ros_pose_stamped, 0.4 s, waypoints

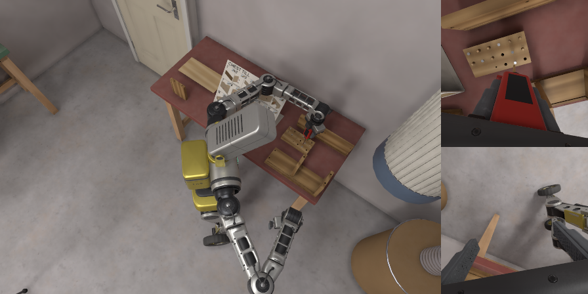R 298 -279 202, -1 0 -100, -100 6 1, 110. L 538 185 211, 0 0 -100, 26 -97 0, 42. Base. Camera 4 -500 1580, 3 43 -90, 99 -11 -2
right_pose: {position: {x: 0.2975, y: -0.2791, z: 0.2021}, orientation: {x: 0.686, y: -0.727, z: -0.006, w: 0.003}}
right_gripper: {position: 0.1100}
left_pose: {position: {x: 0.5380, y: 0.1848, z: 0.2108}, orientation: {x: -0.991, y: -0.132, z: 0.000, w: 0.001}}
left_gripper: {position: 0.0418}
base: {forward: 0.0000, left: 0.0000, turn_left: 0.000}

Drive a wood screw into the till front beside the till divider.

right_pose: {position: {x: 0.2975, y: -0.2791, z: 0.2015}, orientation: {x: 0.686, y: -0.728, z: -0.003, w: 0.005}}
left_pose: {position: {x: 0.5401, y: 0.1836, z: 0.2046}, orientation: {x: -0.991, y: -0.131, z: 0.000, w: 0.001}}
left_gripper: {position: 0.0319}
base: {forward: -0.0004, left: 0.0000, turn_left: 0.000}
